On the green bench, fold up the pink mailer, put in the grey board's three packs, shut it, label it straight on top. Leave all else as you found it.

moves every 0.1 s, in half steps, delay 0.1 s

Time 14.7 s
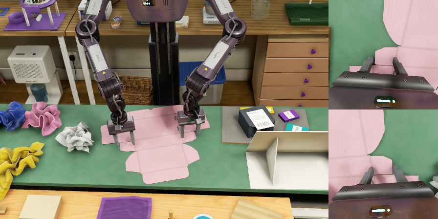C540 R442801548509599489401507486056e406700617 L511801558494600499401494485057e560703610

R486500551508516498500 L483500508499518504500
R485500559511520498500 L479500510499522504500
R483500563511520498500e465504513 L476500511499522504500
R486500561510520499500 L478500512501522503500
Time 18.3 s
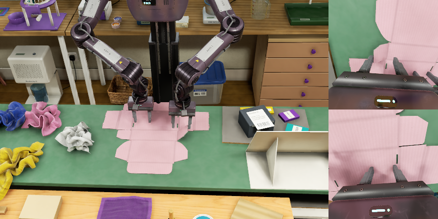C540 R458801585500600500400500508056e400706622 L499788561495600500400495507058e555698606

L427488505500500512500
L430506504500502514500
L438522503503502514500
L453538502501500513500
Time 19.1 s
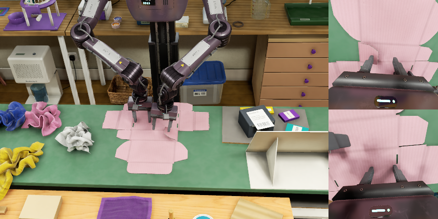C540 R458801585500600500400500508056e400706622 L479795562483599501402483507056e545702606

L498510499
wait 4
L501502498
L502502497
hold
hold
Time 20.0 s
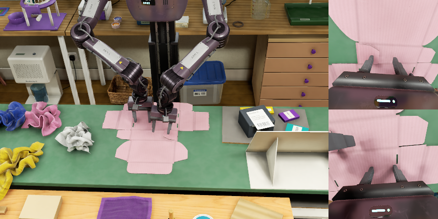C540 R458801585500600500400500508056e400706622 L479798562483599501402483507056e543704606

hold
L510470499499500497500
L524440504499502494500
L542432516499502494500
L559446534501500496500
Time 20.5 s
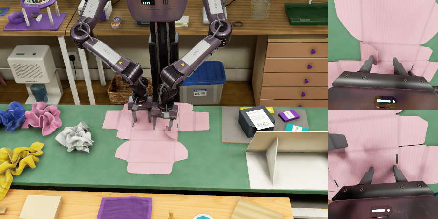C540 R458801585500600500400500508056e400706622 L483789563486599501401486508056e550700606

L563476553501500496500
L558508572501500496500e570504525
L553526580501500496500
L549530582
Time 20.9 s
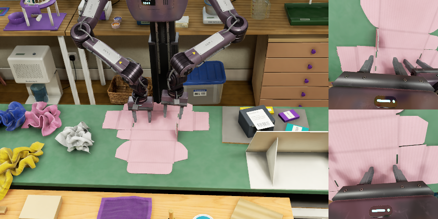C540 R458801585500600500400500508056e400706622 L494785574489599500401489508056e563699610

L548530584501500498500
L549530582
L548532580501500496500
L544534575
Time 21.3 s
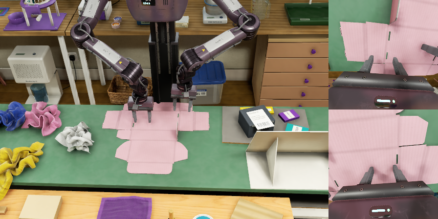C540 R458801585500600500400500508056e400706622 L505792592490600500401490508056e577702619

L528540552
L512542525e505508511
L499526509
L488506500
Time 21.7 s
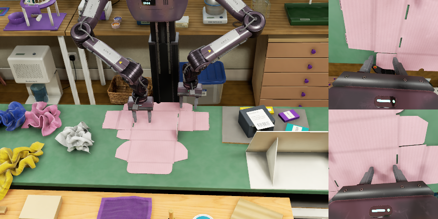C540 R458801585500600500400500508056e400706622 L512800604492600500401492508056e583705625

L484504499
L481502500
L481502500
L488500500
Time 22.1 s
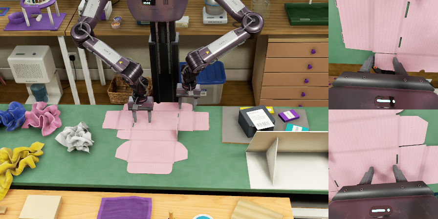C540 R458801585500600500400500508056e400706622 L510801605493600500401493508057e581705624

L488496500
L488490500
L486480500
L483472501
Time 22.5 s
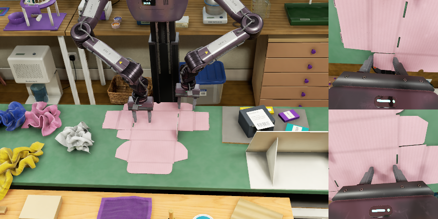C540 R458801585500600500400500508056e400706622 L510800605494600500401494508057e581705623

L476464501
L466462501
L453462502
L443464503
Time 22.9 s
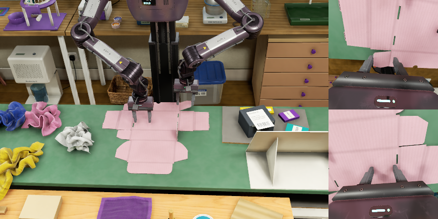C540 R458801585500600500400500508056e400706622 L508793605494600500400494508058e580704621

L433472504502500508500
L426486504501500513500
L427506505500502514500
L436522503500502514500
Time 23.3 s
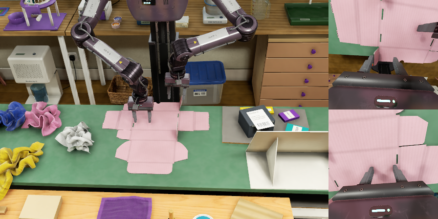C540 R458801584500600500400500508056e400706622 L496785606492600501401492507056e572704616

L454540501501500513500e483520503
L469552499501500510500
L480550501499500509500
L489542502499500504500
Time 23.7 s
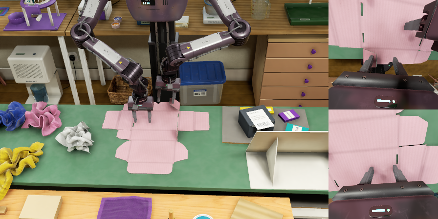C540 R458801584500600500400500508056e400706622 L484793606484599502402484508056e566710617

L496526502
hold
hold
L511466495499500497530
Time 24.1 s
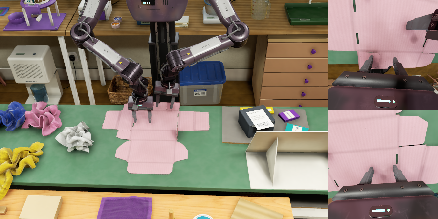C540 R458801584500600500400500508056e400706622 L483798607483599501402483508056e566711617

L524434489501500496500
L545428475499500494500e528454487
L569440461500500493500e542436487
L585464451500500493500e550442500
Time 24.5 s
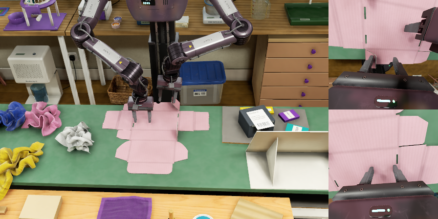C540 R458801584500600500400500508056e400706622 L489787604486599501401486508060e570705616

L592488443e549462516
L593502442501500496500
L593504439501500496500
L589512441501500496500
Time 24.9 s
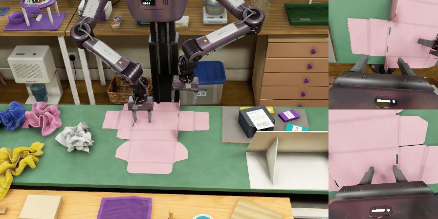C540 R458801584500600500400500508056e400706622 L508782592490600501401490508086e581696618

L580526447499500494500
L550554468
L520576487
L502570497
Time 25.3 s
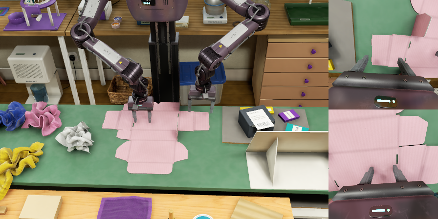C540 R458801584500600500400500508056e400706622 L525789581493600501401493508086e585695622

L497552501e484516495
L490528501
L487508501
L483502501
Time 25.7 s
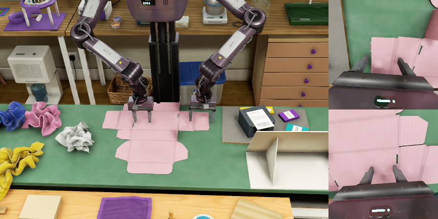C540 R458801584500600500400500508056e400706622 L525801581494600501401494508087e582699621

L483502501
L486500500
L488498500
L490494501
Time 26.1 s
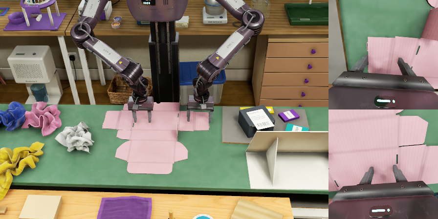C540 R458801584500600500400500508056e400706622 L523801581495600500400495508087e581700620

L490488501
L486478500
L482470502
L473464501
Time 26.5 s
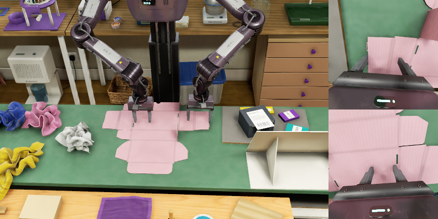C540 R458801584500600500400500508056e400706622 L523798581495600500400495508088e581698620

L463460502
L452458504
L442462505
L435472505
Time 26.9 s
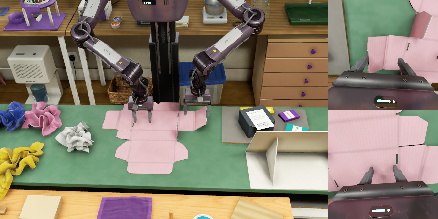C540 R458801584500600500400500508056e400706622 L518789582496600500400496507088e579696617

L432484505
L435500505
L442512505e468508484
L452522504
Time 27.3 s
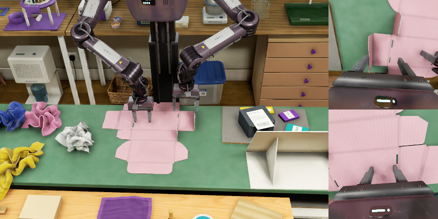C540 R458801584500600500400500508056e400706622 L506785583495600500400495508086e572697613

L460528502
L473532501
L484530502
L492520502
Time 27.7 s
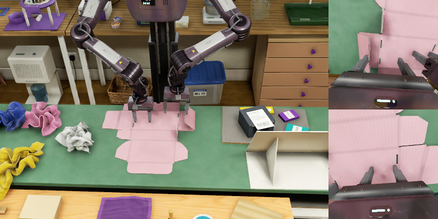C540 R458801584500600500400500508056e400706622 L497790583494600501400494508086e565700610

hold
L500502500
L500502500
hold
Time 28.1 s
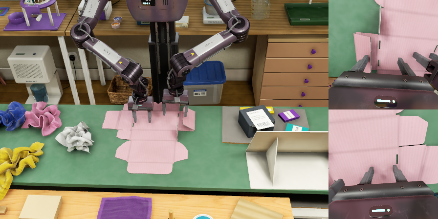C540 R458801584500600500400500508056e400706622 L496792583494600500401494508086e564701611

hold
L512484500
L526470498
L539468495
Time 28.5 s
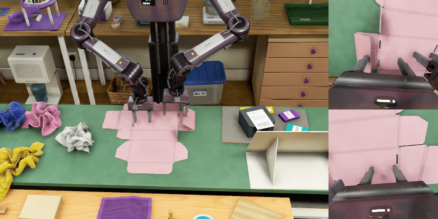C540 R458801584500600500400500508056e400706622 L497790583494600500401494508086e567700611

L551480495
L550512497
L540542498
L524556497
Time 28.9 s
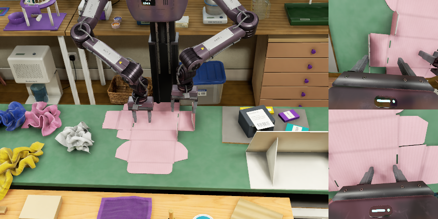C540 R458801584500600500400500508056e400706622 L506788583493600500401493508086e574698614

L511558498
L500544500
L494528501
L490512501e490498493
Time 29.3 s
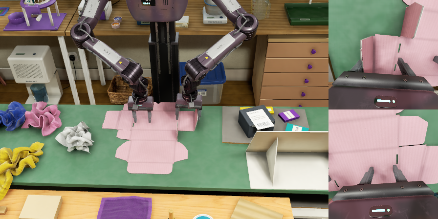C540 R458801584500600500400500508056e400706622 L510800582493600500401493508086e573703616

L487504501e488498492
L483502501
L482500502
L484496502
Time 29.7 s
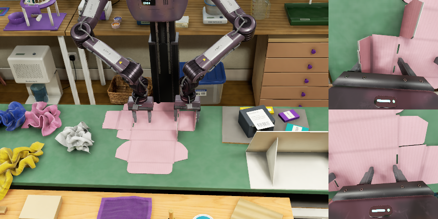C540 R458801584500600500400500508056e400706622 L508801583494600500400494508087e571703615

L487486501
L484474502501500506500
L482466502500500507500
L474460502500500507500
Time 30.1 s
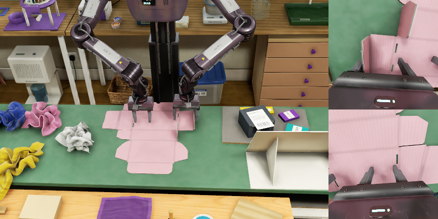C540 R458801584500600500400500508056e400706622 L507798583494600500400494508088e571702615

L465458503502500508500
L456460505502500511500
L449466505501500513500
L445478504501500513500
